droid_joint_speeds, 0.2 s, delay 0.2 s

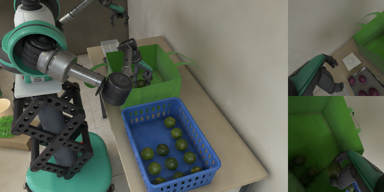R joints 67 32 -82 106 42 -91 50, 441 -77 161, -22 -35 -91, 92 23 -32, 42, tips 14 16 124, 24 73 126, 7 73 126, -10 42 56, -22 42 51. L joints 5 40 19 120 44 -89 5, 446 388 268, -1 0 -100, -100 1 1, 57, tips 15 -11 124, 24 -82 126, 6 -83 125, -10 -41 66, -21 -40 59. Torso joints 288. Base. Camera 146 -1065 990, 22 72 -66, 95 -30 0

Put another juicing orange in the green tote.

[-0.17, -0.11, -0.25, -0.43, -0.21, 0.45, 0.06, 0.72, 0.000, 0.000, 0.000, 0.000, 0.000, 0.000, 0.000, 0.000, 0.000, 0.000, 0.000, 0.000, 0.000, 0.000, 0.000, 0.00, 0.00, 0.00, 0.01, 0.00, -0.01, 0.01, 0.41, 0.000, 0.000, 0.000, 0.000, 0.000, 0.000, 0.000, 0.000, 0.000, 0.000, 0.000, 0.000, 0.000, 0.000, 0.000, -0.001, 0.000, 0.000, 0.00]
